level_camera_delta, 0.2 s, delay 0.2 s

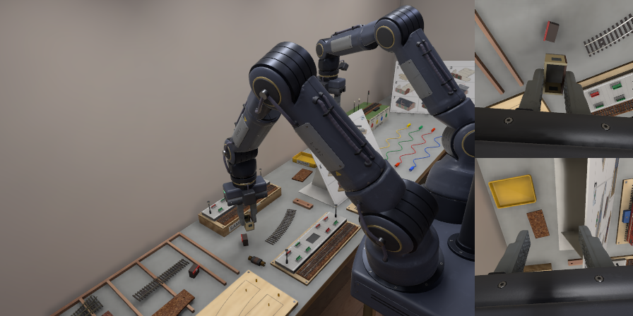R 291 462 1218, 0 100 -1, 69 -1 -72, 58. L -30 604 791, -1 100 0, 96 1 27, 23. Base. Camera 720, -5 46 89, 100 10 0

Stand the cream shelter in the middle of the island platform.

R525571591501501500500 L582506504500552499498 B500500500
